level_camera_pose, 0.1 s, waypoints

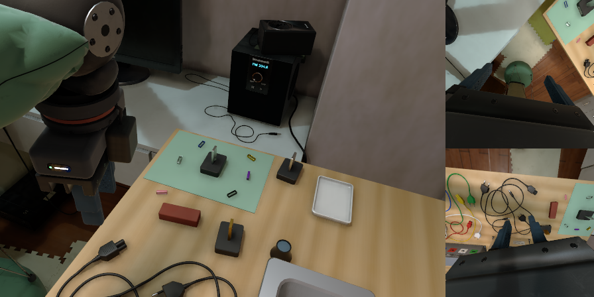R -126 295 239, -6 100 0, 3 0 100, 36. L -263 224 682, 0 100 0, 23 0 -97, 110. Camera 516, 4 66 75, 100 -5 0
R468574310494600500503500600036 L434556420500600500523500403110

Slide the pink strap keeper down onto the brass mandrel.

R470579322487599505532500595036
